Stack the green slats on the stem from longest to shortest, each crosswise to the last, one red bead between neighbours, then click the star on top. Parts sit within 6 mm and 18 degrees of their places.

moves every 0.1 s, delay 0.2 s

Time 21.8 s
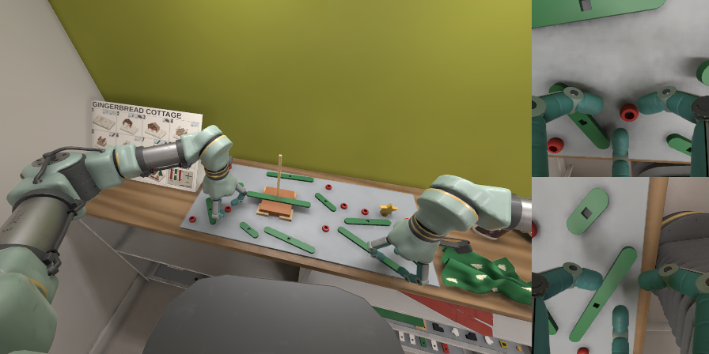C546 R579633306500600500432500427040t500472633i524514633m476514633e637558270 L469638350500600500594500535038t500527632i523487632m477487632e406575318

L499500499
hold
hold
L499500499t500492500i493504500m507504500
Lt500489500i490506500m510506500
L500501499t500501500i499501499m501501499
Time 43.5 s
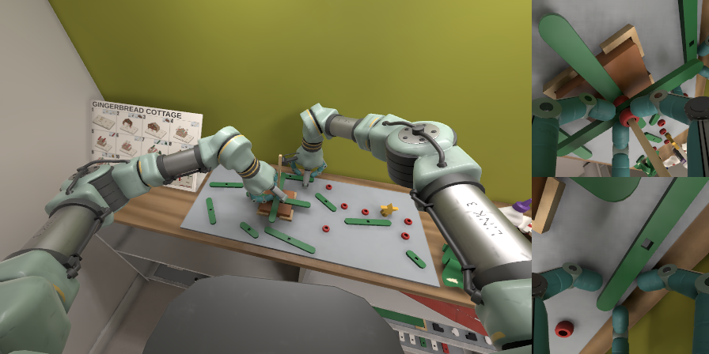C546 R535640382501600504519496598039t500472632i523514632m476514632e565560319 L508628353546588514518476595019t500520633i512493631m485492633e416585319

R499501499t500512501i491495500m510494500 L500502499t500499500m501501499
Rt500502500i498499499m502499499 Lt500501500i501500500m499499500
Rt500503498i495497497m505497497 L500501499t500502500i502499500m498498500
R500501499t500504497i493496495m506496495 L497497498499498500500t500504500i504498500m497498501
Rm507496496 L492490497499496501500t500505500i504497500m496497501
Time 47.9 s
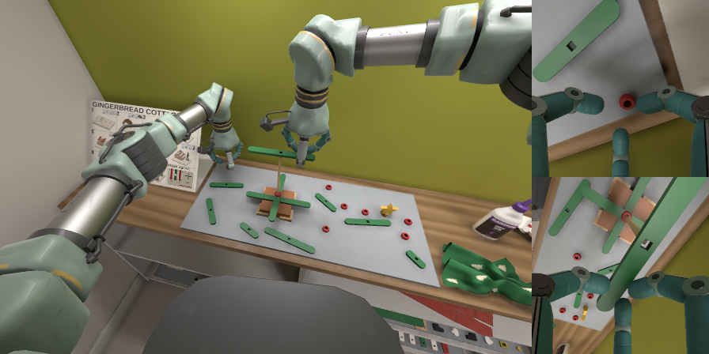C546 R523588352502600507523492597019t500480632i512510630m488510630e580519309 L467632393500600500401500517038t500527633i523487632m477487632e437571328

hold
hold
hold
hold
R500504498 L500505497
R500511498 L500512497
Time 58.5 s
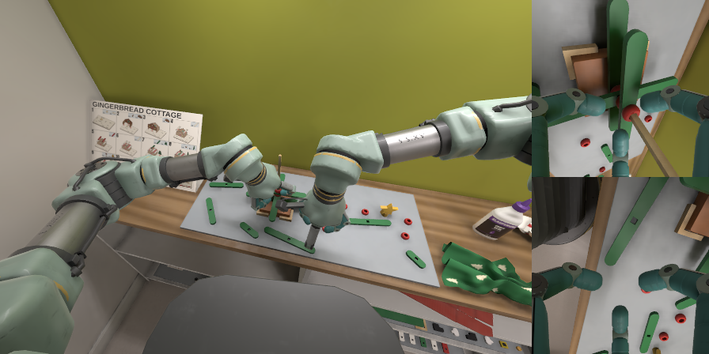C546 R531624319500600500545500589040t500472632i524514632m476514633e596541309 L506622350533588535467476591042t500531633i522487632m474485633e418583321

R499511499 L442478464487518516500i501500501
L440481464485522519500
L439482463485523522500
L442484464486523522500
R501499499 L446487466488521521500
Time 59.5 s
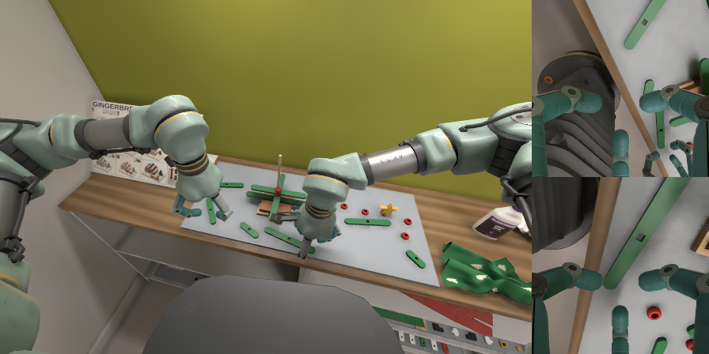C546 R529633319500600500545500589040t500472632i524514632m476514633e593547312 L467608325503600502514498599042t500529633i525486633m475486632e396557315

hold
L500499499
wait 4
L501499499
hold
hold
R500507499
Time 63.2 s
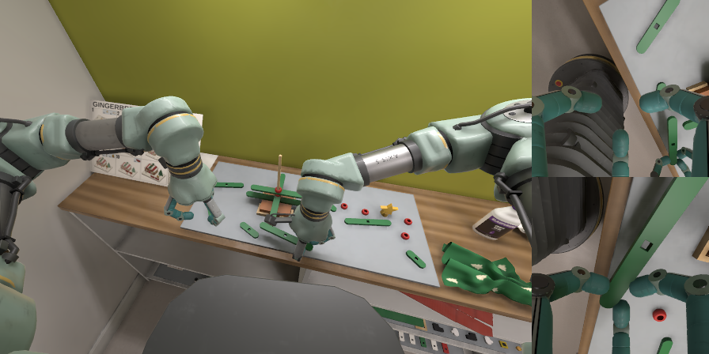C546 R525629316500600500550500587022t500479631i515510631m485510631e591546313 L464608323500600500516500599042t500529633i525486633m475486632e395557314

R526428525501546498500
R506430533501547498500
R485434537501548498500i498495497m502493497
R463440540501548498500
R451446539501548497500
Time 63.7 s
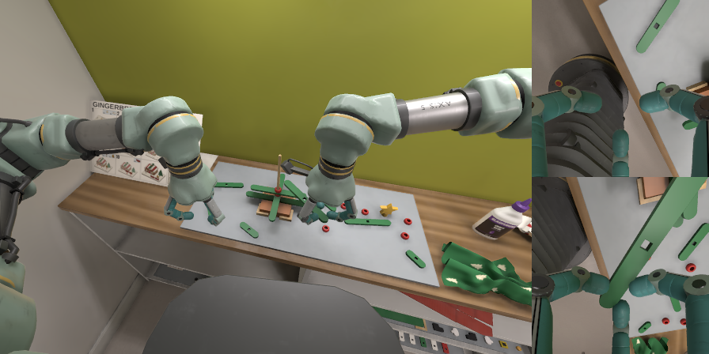C546 R532603322503600501587497550022t500479632i515510631m484510631e598530306 L464608323500600500516500599042t500529633i525486633m475486632e395557314

R447455537500544497500
R450465532500538498500i499495498
R464482522500526499500
R480497513501516500500
R492504505
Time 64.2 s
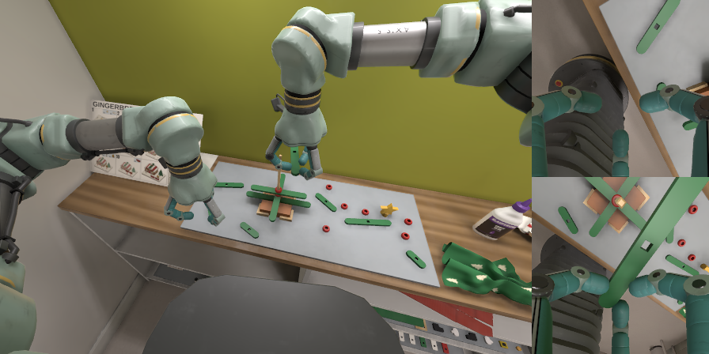C546 R516583337507600499599493491022t500479632i515510631m484509631e577519310 L464608323500600500516500599042t500529633i525486633m475486632e395557314

R499504501501503500500
hold
R500500499i500494498m501494498
hold
hold
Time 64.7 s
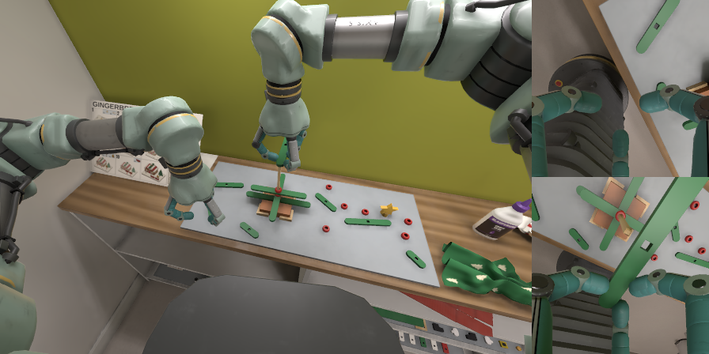C546 R511583341507600498597493477022t500479632i515510631m484509631e571519312 L464608323500600500516500599042t500529633i525486633m475486632e395557314

hold
hold
R502499499
R503499499
hold
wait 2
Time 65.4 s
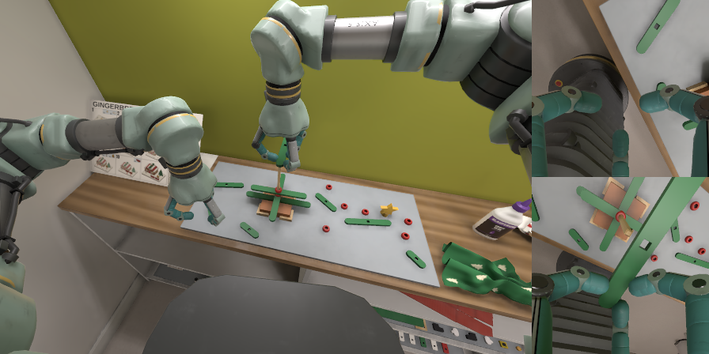C546 R511583341507600498597493477022t500479632i515509631m484509631e571519312 L464608323500600500516500599042t500529633i525486633m475486632e395557314

hold
R497504498501500501500
R494509498502500501500
R492513497
R493514498502500501500
R496513498
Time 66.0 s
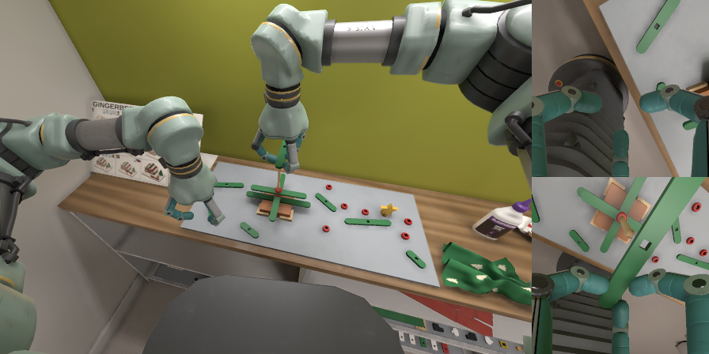C546 R510585341506600499597494477022t500479632i515509631m484509631e571520312 L464608323500600500516500599042t500529633i525486633m475486632e395557314

R498511499
R500510499
R501509498
R501507498
hold
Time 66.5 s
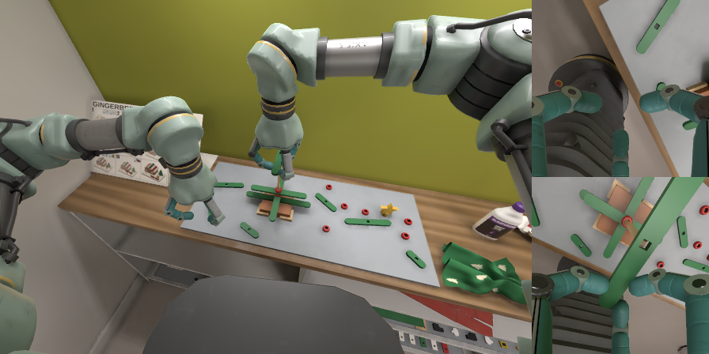C546 R508590341506600501597495477022t500479632i515509631m484509631e570524314 L464608323500600500516500599042t500529633i525486633m475486632e395557314

hold
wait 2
R501504499
R501510499t500507496i500495499
R501522499
R501533499
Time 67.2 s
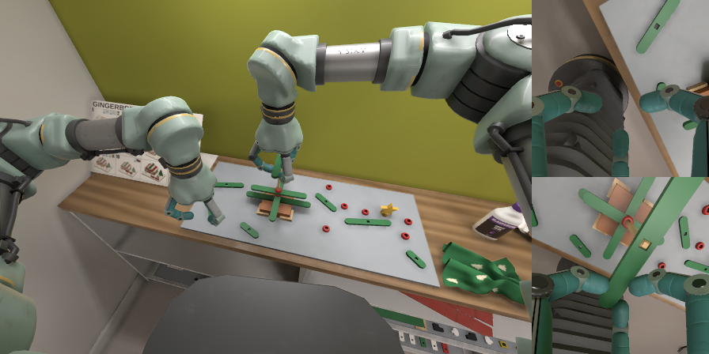C546 R508592341506600501597495477022t500479632i515509631m484509631e570525314 L464608323500600500516500599042t500529633i525486633m475486632e395557314

R501546499
R501554499e501540509
R501555498e499543509
R501551498
R501539498
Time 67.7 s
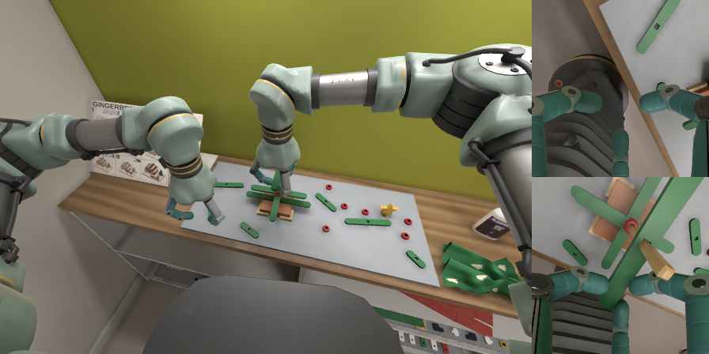C546 R509605341506600501597495477022t500479632i515509631m484509631e570534317 L464608323500600500516500599042t500529633i525486633m475486632e395557314

R501527498
R501515499
hold
hold
hold
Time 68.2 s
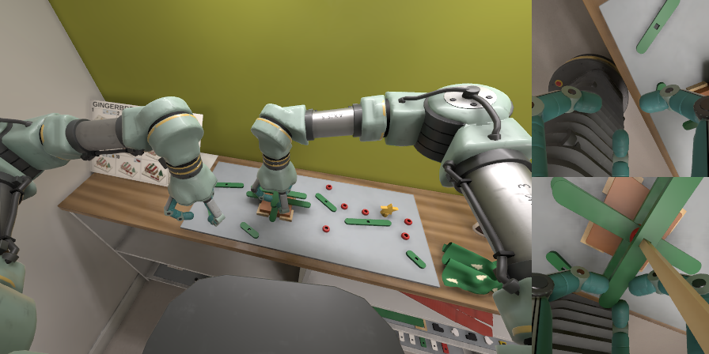C546 R509620340506600501597495477022t500479632i515509631m484509631e570545318 L464608323500600500516500599042t500529633i525486633m475486632e395557314

hold
R501499499t500506497i499496499m501496499 Lt500499500
R501500499t500502499i500499500m500499500 Lt500497499i497502499m503501499
Rt500499500i501500500m499500500 Lt500498500i498501500m502501500
R500499498t500497500i502501500m498501500 Lt500498499i497501499m503501499
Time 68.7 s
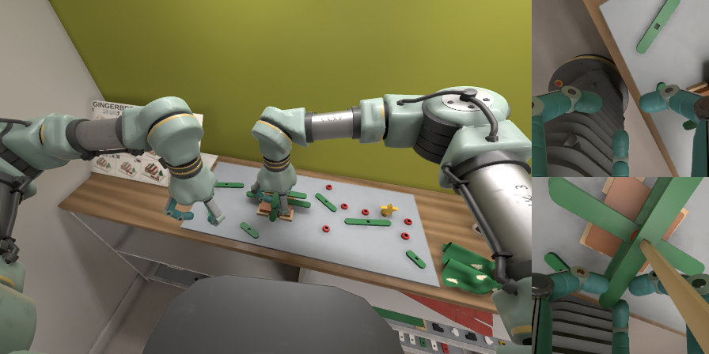C546 R509621341506600501597495477022t500479632i515509632m484509631e570545318 L464608323500600500516500599042t500529633i525486633m475486632e395557314

R499494495t500496500i503502500m497502500 Lt500501500i500499500m500500501
R498488489500502501500t500496500i504502500m496502500 Lt500499500i500500501
R496478478500507501500t500495500i508504500m493503500 Li501500500
R498470470500515501500i507504501m494503501 L502498499t500499500
R516469475500525501500 L507498499
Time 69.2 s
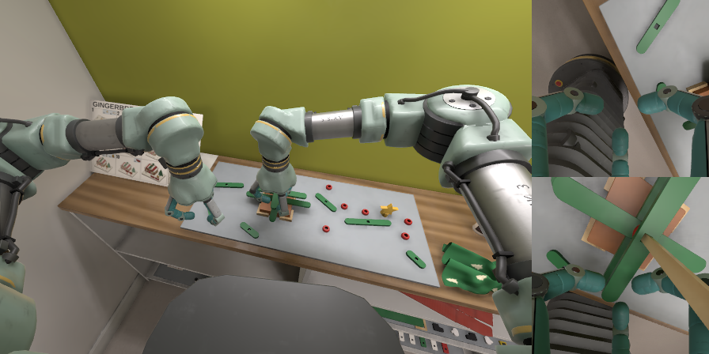C546 R508620339505600501597495476031t500474632i519511632m480512632e570545318 L464608323500600500516500599038t500527632i523486633m476486633e395557314

R539473487500534501500t500499501 L515497500
R560481504500541501500 L530497502
R572489515500544502500 L546498504
R575493523500545502500 L561504504
R576496527501545501500 L570511503
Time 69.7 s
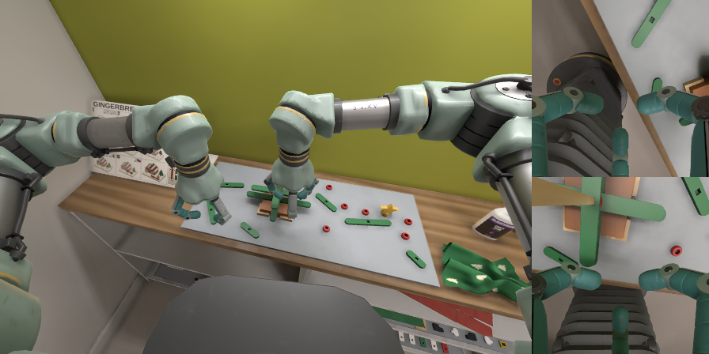C546 R519610334504600499581496441041t500471633i525514633m475514633e581540316 L469608323500600500516500599038t500527632i524487632m476486633e399557317

R575496530501545501500 L575517500500502500500
R574496531501545500500 L577520496500504500500
R573496532501545501500 L575521487500510500500
R572497531501544500500 L573522480500516500500
R569497528501541500500 L572523486501521499500e574516505
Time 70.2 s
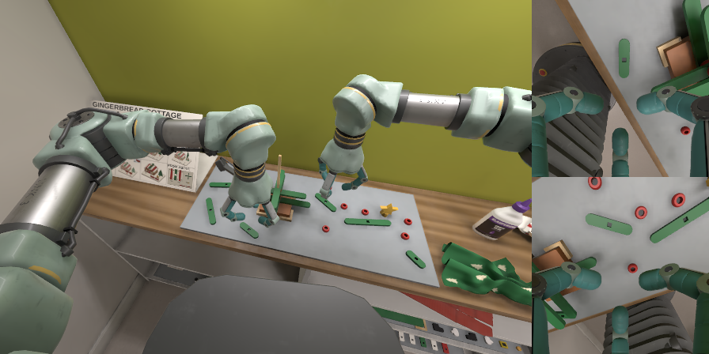C546 R547609345501600499533498406042t500471633i525515633m475514633e602542306 L496613324500600500519500598038t500527632i524487632m476486633e423560327

R562498523501535500500 L572523499501525499500
R548498516501525500500 L571522514500527499500
R534498510501515500500 L569522525500527499500
R519498505 L562522528500523499500
R509498501501503499500 L552523527501518499500
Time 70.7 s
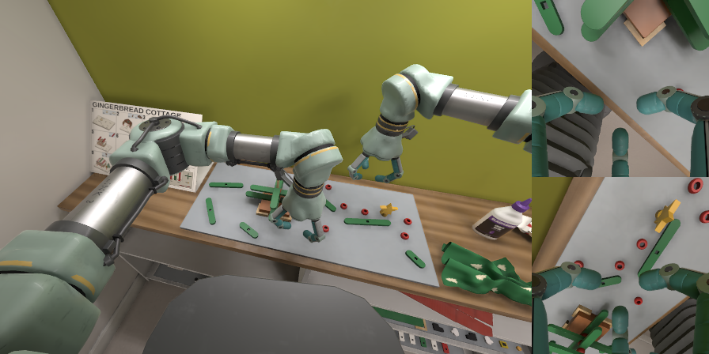C546 R571608355499600499485499401042t500471633i525515633m475514633e612544299 L524622323499600500546501589038t500527632i524487632m476486633e452564330

L535523519501512499500
R499498499 L519520511
L507514504
hold
hold
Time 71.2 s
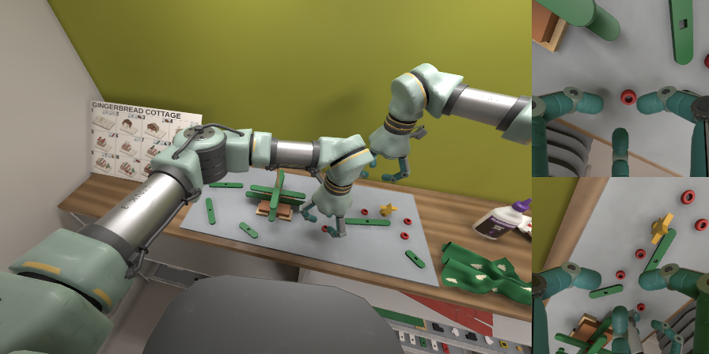C546 R575608356500600500481500402042t500471633i525515633m475514633e614544298 L540631331499600500563501577038t500527632i524487632m476486633e470567327

hold
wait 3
R498498499 L498498499
R497498499 L497498499
hold
hold
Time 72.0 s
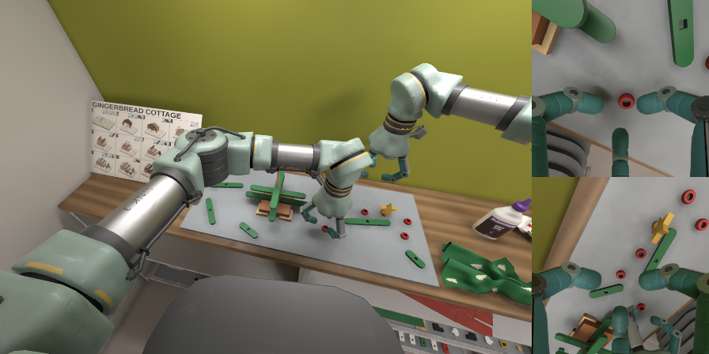C546 R574608356500600500481500402042t500471633i525515633m475514633e614544298 L541633332500600500564500577038t500527632i524487632m476486633e471568327

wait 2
L499506500
L499513500
L499518500
L499517499
L499514499
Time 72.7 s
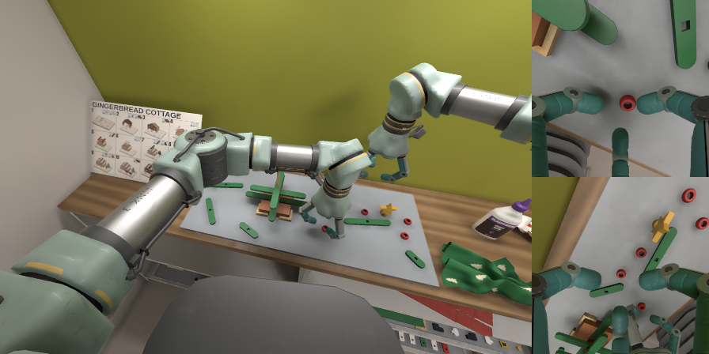C546 R574608356500600500481500402042t500471633i525515633m475514633e614544298 L540634332500600500564500577038t500527632i524487632m476486633e470569327

L499510499
hold
hold
hold
hold
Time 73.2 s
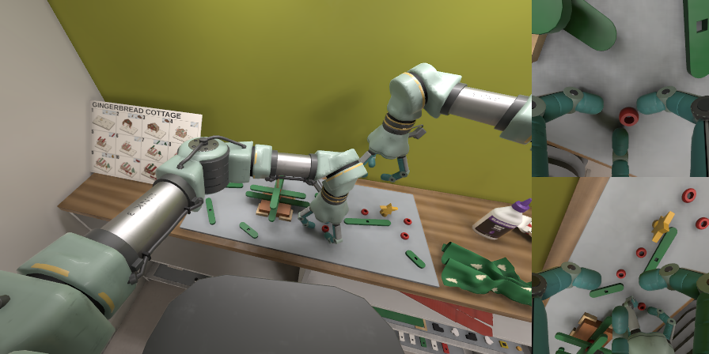C546 R574608356500600500481500402042t500471633i525515633m475514633e614544298 L540640332500600500564500577038t500527632i524487632m476486633e471572326

L499500499t500496500i497502500m504502499
Lt500489500i490506500m511506499
hold
L499500499t500500499i498501499m502501499
Lt500501498i500500498m501501498
Lt500498498i499500498m502503498
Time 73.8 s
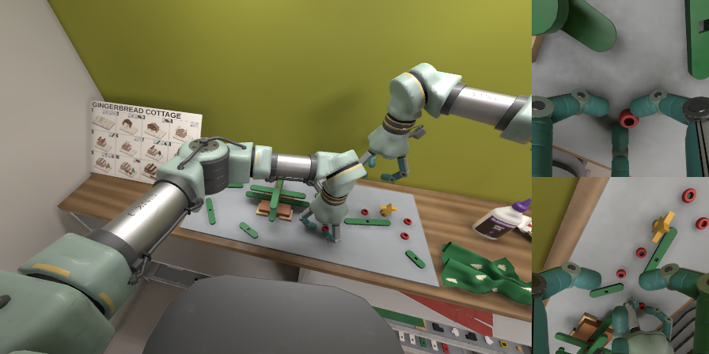C546 R574608356500600500481500402042t500471633i525515633m475514633e614544298 L540640332500600500564500577022t500518633i517491633m484490633e471573326

Li498501499
Lt500498500i498501500
Lm502502499
L499498499
L499493499
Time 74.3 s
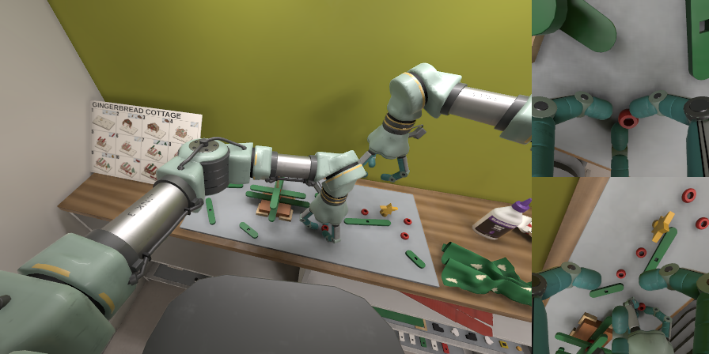C546 R574608356500600500481500402042t500471633i525515633m475514633e614544298 L540641332500600500564500577021t500519632i515491631m484490632e471573326

L499487499
L499477499
L498467499e499484503
L495454499
L489444499
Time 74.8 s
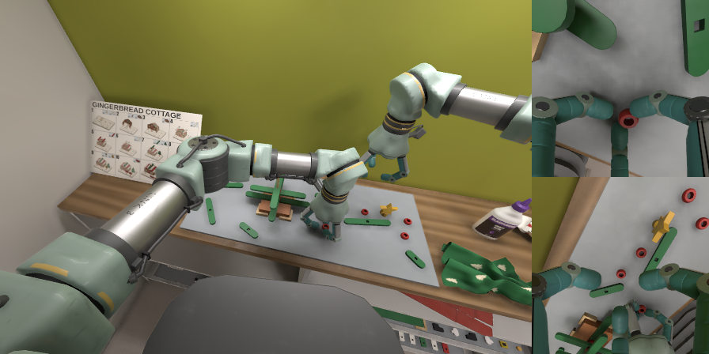C546 R574608356500600500481500402042t500471633i525515633m475514633e614544298 L540638332500600500564500577020t500519632i515492631m485490632e470571326

L477437499
L465434498
L454434499
L450434502500501500500
L450436511500507501500
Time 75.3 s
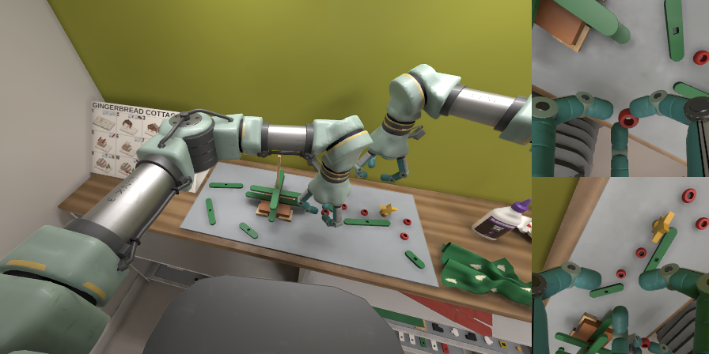C546 R574609356500600500481500402042t500471633i525515633m475514633e613544298 L535618332500600500564500577020t500519632i514492631m485490632e464559329

L453438522500513501500
L458442535499523501500
L464446545499530500500
L469454550499535500500
L474463548500536500500
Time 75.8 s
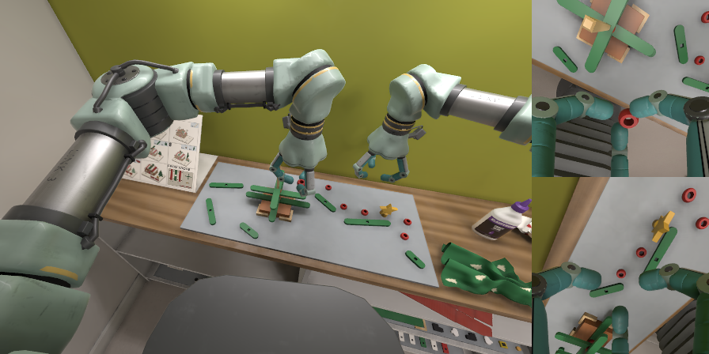C546 R574608356500600500481500402042t500471633i525515633m475514633e614544298 L517594337500600501572500570020t500519632i514492631m485490632e448540330

L481481535500530500500e497487496
L489496520501523500500e499499499
L495504508500514500500
L498504502501507500500
hold
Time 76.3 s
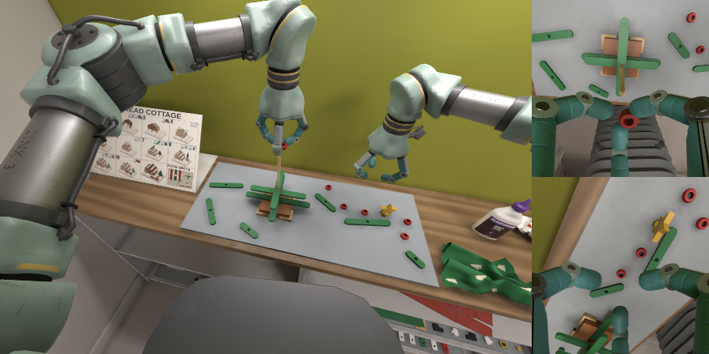C546 R574608356500600500481500402042t500471633i525515633m475514633e614544298 L508582353500600499594501535020t500519632i514492631m485490632e443529327

hold
hold
hold
hold
L498504501
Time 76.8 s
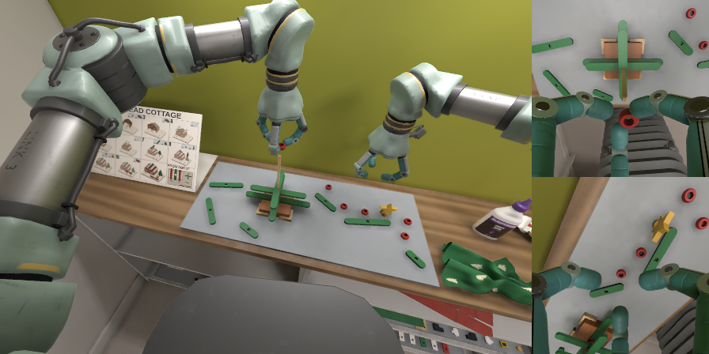C546 R574608356500600500481500402042t500471633i525515633m475514633e614543298 L508583354500600500596500529020t500519632i514492631m485490632e443530327

L497509502
L497514502
L497515502
L498513501
L498511500
L499508499
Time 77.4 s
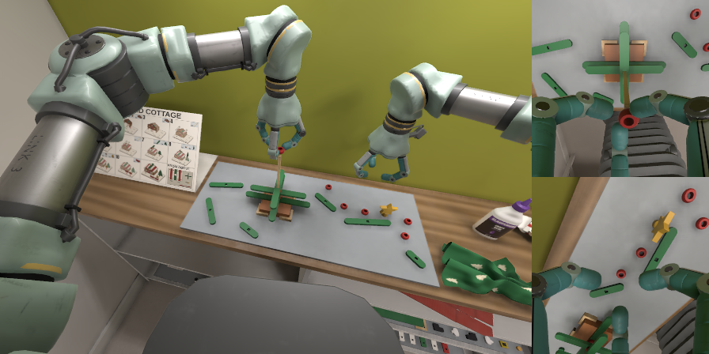C546 R574608356500600500481500402042t500471633i525515633m475514633e614543298 L507587355499600500596500529020t500519632i514492631m485490632e442532328

L499507498
L499505499
hold
hold
L499499499
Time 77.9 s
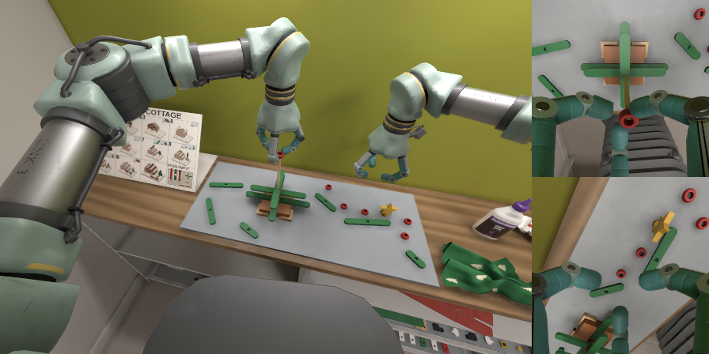C546 R574608356500600500481500402042t500471633i525515633m475514633e614543298 L507591355499600500596500529020t500519632i514492631m485490632e442535329

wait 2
L499503499
L499508499499500498500
L498516499493500493500
L498523499487500486500
L497531500482500481500
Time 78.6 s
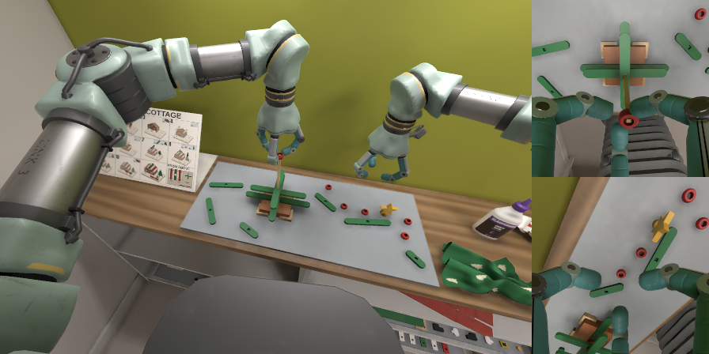C546 R574608356500600500481500402042t500471633i525515633m475514633e614544298 L507592355500600500596500529020t500519632i514492631m485490632e442536329

R498499499 L498536500480500478500t500498499m501502500
L498541500479500477500
L498544499480500478500
L498543499485500484500
L499540499
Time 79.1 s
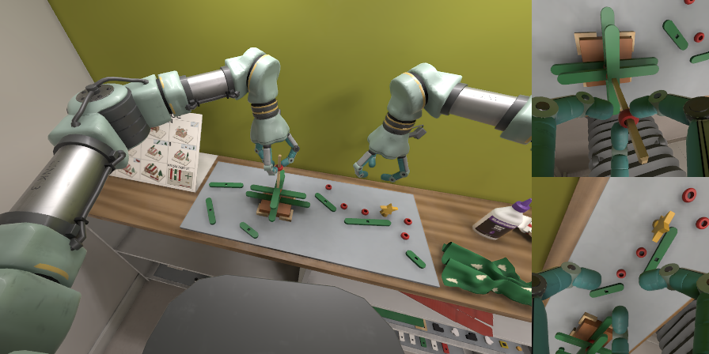C546 R574608356500600500481500402042t500471633i525515633m475514633e614544298 L508603355522595479594485530020t500519632i514492631m484490632e435552330

L499532499
L499525499
L499515499
hold
hold
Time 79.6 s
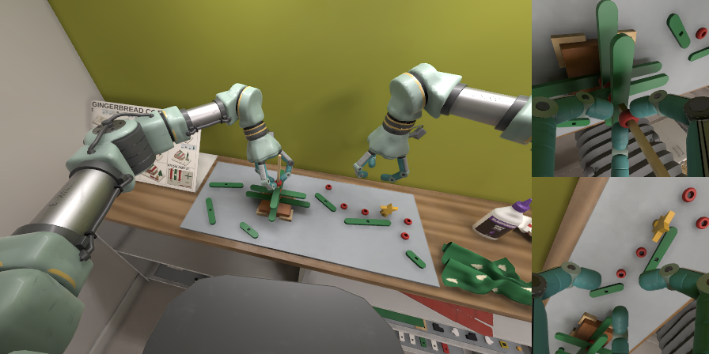C546 R574608356500600500481500402042t500471633i525515633m475514633e614544298 L508618355535588467591476533020t500519632i514492631m484490633e433565329

hold
hold
R497497494t500499500i501501500m499501500 L499500499t500499499m501501499
R494497487 L499501499t500500501m501500500
R489506476m499501500 Lt500502500i501499500m499499500
R484519467i501500500 Lt500503500i503498500m497498500
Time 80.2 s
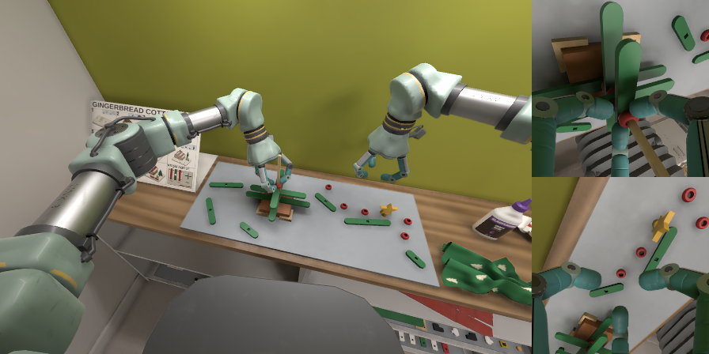C546 R574608356500600500481500402042t500471633i525515633m475514633e614544298 L508620355535588467591476533020t500519632i514492631m484490633e433567329

R481535459 L497497500500501500500t500505500i504498500m496498500
R479546455 L495492503500503500500t500509501i508496501m492496501
R481552459 L491483508502511502500t500510501i508496501m491495500
R484551466 L485476513504519503500t500505500i506496501m495497500
R490542478 L476473517507529504500t500501500m498499500
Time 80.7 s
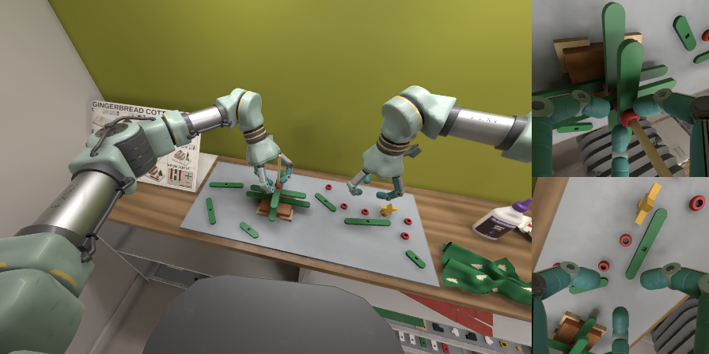C546 R569616344500600500481500402044t500470633i526515633m474515633e618549295 L507620355534588466592476532030t500525632i519489631m480488633e433566329

R494532488 L467475518509536505500
R498518495 L459480515510541505500
L453485509511543504500
R499502499 L451489498511544503500
L451492486512544501500i501500501
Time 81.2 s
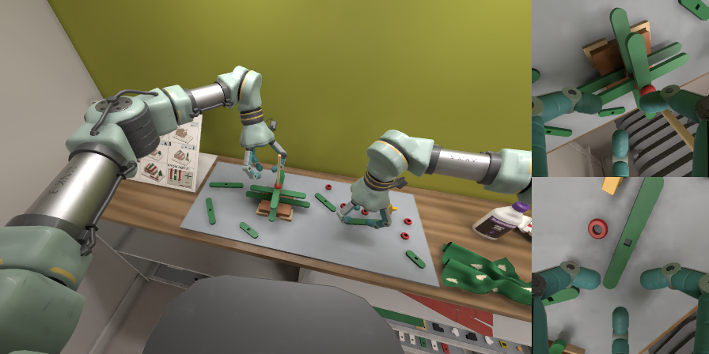C546 R565632336500600500481500402044t500470633i526515633m474515633e619559293 L498612361517592465598480495042t500529633i524486632m475485633e439553330

L455494473512545500500
L458495465512544499500e448487487
L461496459511544498500
L463496457511544497500
L463496457510544495500
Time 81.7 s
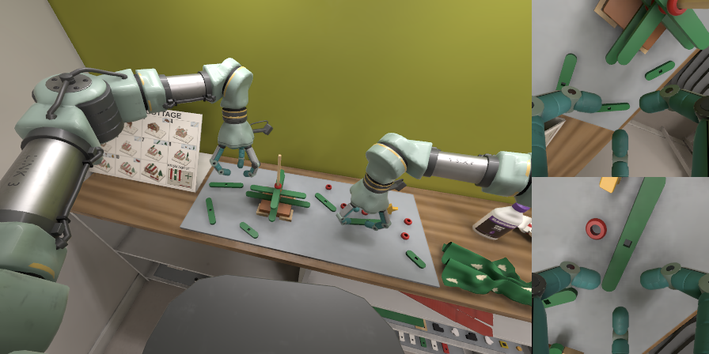C546 R565633335500600500481500402044t500470633i526515633m474515633e619559293 L479609357497597476578487439043t500529633i525486633m475485633e425544328

L463496458509544494500
L463497463508543493500
L465497470507540493500
L471498479505533494500
L478498487504524495500
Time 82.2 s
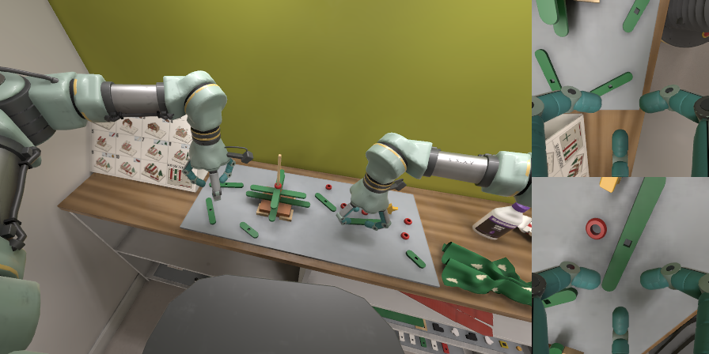C546 R565633336500600500481500402044t500470633i526515633m474515633e619559294 L465608342494600494530496405043t500529633i525486633m475485633e404540319

L487499493502515497500
L494499496
hold
hold
hold
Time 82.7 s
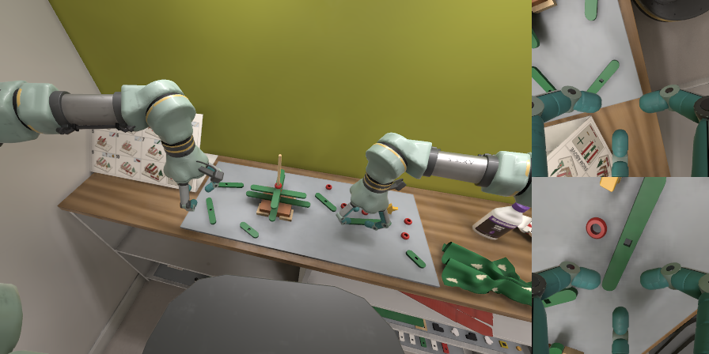C546 R565633336500600500481500402044t500470633i526515633m474515633e620559294 L457608337500600500497500400043t500529633i525486633m475485633e392540311

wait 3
R501499499 L501499499
hold
hold
R500506499
R500514499
R500519499
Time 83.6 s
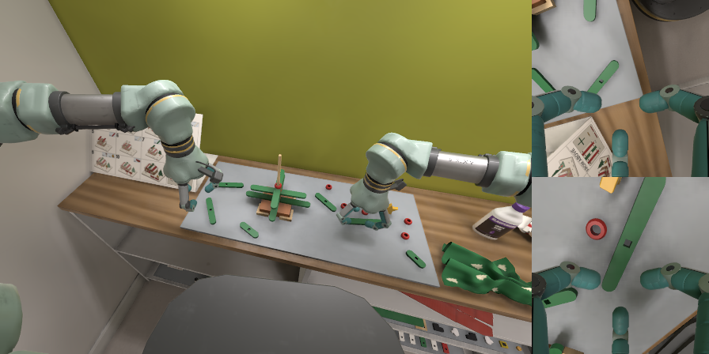C546 R565633336500600500481500402044t500470633i526515633m474515633e620559294 L457608337500600500497500400043t500529633i525486633m475485633e392540311

R500519499
R500515499
R500510499
R500505499
hold
